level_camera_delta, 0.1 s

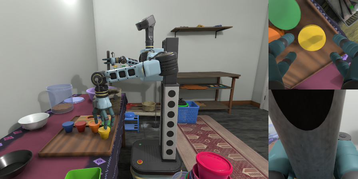R -333 28 1459, -96 5 -26, -26 0 97, 0, tips 19 12 115, 19 -17 84, -19 -20 80, -19 10 103. L -156 308 625, 0 100 0, 71 0 -70, 62, tips 18 39 131, 19 -39 131, -19 -39 131, -19 39 131. Base. Camera 1106, 0 22 97, 100 2 0

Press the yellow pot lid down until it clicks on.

R500498499501500497500t500512490i500496501m500497504r500508489 L500496499500479500499t501500500i500500500m500501500r500500500 B500500500
